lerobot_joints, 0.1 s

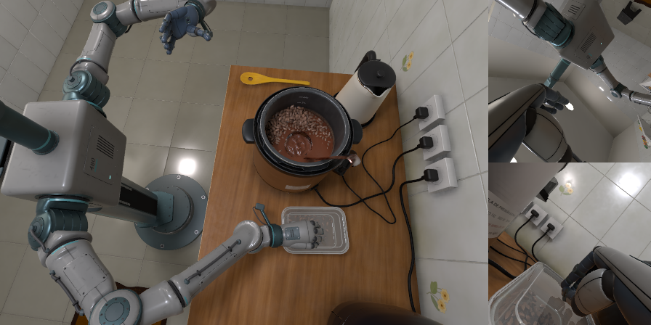R joints 112 45 47 90 -9 40 -73, 755 -231 986, 65 0 -76, 76 1 65, 0, tips 15 46 119, 21 55 121, 4 50 123, -12 48 119, -27 50 106. L joints 100 89 90 96 57 -120 -135, 408 269 1241, 35 -90 26, 94 35 -4, 93, tips 15 10 122, 22 -104 119, 4 -105 123, -13 -105 120, -28 -102 98. Torso joints 786. Camera 550 -272 1754, -1 33 -94, 100 -5 -2
{"right_j1.pos": 112.5, "right_j2.pos": 45.2, "right_j3.pos": 46.6, "right_j4.pos": 89.7, "right_j5.pos": -9.0, "right_j6.pos": 40.2, "right_j7.pos": -73.0, "right_grip.pos": 0, "right_thumb_x.pos": 15.1, "right_thumb_y.pos": 46.5, "right_thumb_z.pos": 119.3, "right_index_x.pos": 21.4, "right_index_y.pos": 55.4, "right_index_z.pos": 121.2, "right_middle_x.pos": 4.3, "right_middle_y.pos": 50.2, "right_middle_z.pos": 122.6, "right_ring_x.pos": -12.4, "right_ring_y.pos": 47.7, "right_ring_z.pos": 118.9, "right_little_x.pos": -27.4, "right_little_y.pos": 49.7, "right_little_z.pos": 105.9, "left_j1.pos": 99.8, "left_j2.pos": 89.0, "left_j3.pos": 89.8, "left_j4.pos": 96.3, "left_j5.pos": 56.9, "left_j6.pos": -119.8, "left_j7.pos": -135.0, "left_grip.pos": 100, "left_thumb_x.pos": 14.9, "left_thumb_y.pos": 10.2, "left_thumb_z.pos": 122.1, "left_index_x.pos": 21.6, "left_index_y.pos": -104.1, "left_index_z.pos": 118.8, "left_middle_x.pos": 3.8, "left_middle_y.pos": -105.1, "left_middle_z.pos": 122.7, "left_ring_x.pos": -12.5, "left_ring_y.pos": -105.5, "left_ring_z.pos": 119.7, "left_little_x.pos": -28.2, "left_little_y.pos": -101.7, "left_little_z.pos": 98.3, "t1.pos": 785.7}

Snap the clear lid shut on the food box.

{"right_j1.pos": 117.8, "right_j2.pos": 48.4, "right_j3.pos": 44.6, "right_j4.pos": 96.7, "right_j5.pos": -8.6, "right_j6.pos": 43.7, "right_j7.pos": -75.8, "right_grip.pos": 23, "right_thumb_x.pos": 15.2, "right_thumb_y.pos": 24.9, "right_thumb_z.pos": 122.2, "right_index_x.pos": 21.4, "right_index_y.pos": 70.5, "right_index_z.pos": 123.3, "right_middle_x.pos": 4.3, "right_middle_y.pos": 68.4, "right_middle_z.pos": 123.6, "right_ring_x.pos": -13.0, "right_ring_y.pos": 68.5, "right_ring_z.pos": 120.4, "right_little_x.pos": -29.0, "right_little_y.pos": 69.0, "right_little_z.pos": 108.0, "left_j1.pos": 99.8, "left_j2.pos": 89.0, "left_j3.pos": 89.8, "left_j4.pos": 96.3, "left_j5.pos": 56.9, "left_j6.pos": -119.8, "left_j7.pos": -135.1, "left_grip.pos": 100, "left_thumb_x.pos": 15.0, "left_thumb_y.pos": 10.4, "left_thumb_z.pos": 121.7, "left_index_x.pos": 21.6, "left_index_y.pos": -104.5, "left_index_z.pos": 118.5, "left_middle_x.pos": 3.9, "left_middle_y.pos": -105.2, "left_middle_z.pos": 123.1, "left_ring_x.pos": -12.4, "left_ring_y.pos": -105.5, "left_ring_z.pos": 119.8, "left_little_x.pos": -28.1, "left_little_y.pos": -101.0, "left_little_z.pos": 98.8, "t1.pos": 785.9}
